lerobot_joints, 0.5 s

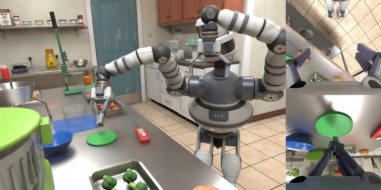R joints 155 -1 -66 97 90 -80 -111, 482 -432 70, 66 25 -71, -34 94 0, 0. L joints 161 2 95 73 -42 -108 81, 278 -41 218, 0 0 -100, 0 100 0, 120. Torso joints 389. Camera 1141 21 386, -89 -36 -27, -36 93 -5
{"right_j1.pos": 155.0, "right_j2.pos": -0.8, "right_j3.pos": -66.2, "right_j4.pos": 97.4, "right_j5.pos": 90.2, "right_j6.pos": -80.4, "right_j7.pos": -110.6, "right_grip.pos": 0, "left_j1.pos": 161.0, "left_j2.pos": 2.0, "left_j3.pos": 95.5, "left_j4.pos": 72.6, "left_j5.pos": -41.7, "left_j6.pos": -108.3, "left_j7.pos": 81.4, "left_grip.pos": 100, "t1.pos": 388.8}

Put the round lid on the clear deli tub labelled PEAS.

{"right_j1.pos": 159.4, "right_j2.pos": 4.0, "right_j3.pos": -54.4, "right_j4.pos": 97.1, "right_j5.pos": 85.8, "right_j6.pos": -67.4, "right_j7.pos": -112.2, "right_grip.pos": 0, "left_j1.pos": 160.9, "left_j2.pos": 2.1, "left_j3.pos": 95.4, "left_j4.pos": 72.8, "left_j5.pos": -41.7, "left_j6.pos": -108.2, "left_j7.pos": 81.5, "left_grip.pos": 100, "t1.pos": 389.4}
